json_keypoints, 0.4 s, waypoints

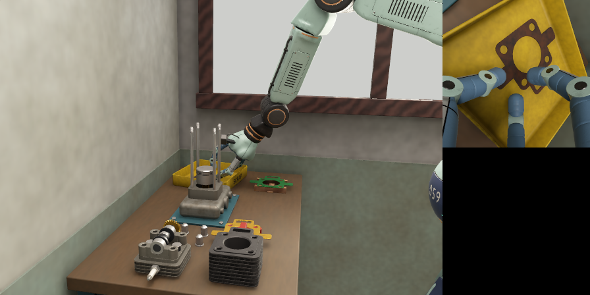R 553 -372 43, 60 -21 -77, 7 -95 32, 26, tips 0 -21 146, 18 11 147, -19 11 147. Base. Camera 520 792 411, 2 -97 -25, -100 -3 1
{"arm": {"points": [480.7, -346.2, 135.1, 551.4, -349.6, 35.5, 554.8, -393.6, 50.1], "thumb": [0.0, -20.8, 146.3], "index": [18.4, 10.8, 146.8], "middle": [-18.7, 10.6, 146.9]}, "base": [0.0, 0.0, 0.000]}

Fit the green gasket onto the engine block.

{"arm": {"points": [480.6, -346.1, 157.3, 551.3, -349.2, 57.6, 554.7, -393.7, 72.5], "thumb": [0.0, -21.5, 146.3], "index": [18.3, 10.9, 146.5], "middle": [-18.6, 10.5, 147.0]}, "base": [0.2, -0.1, 0.000]}
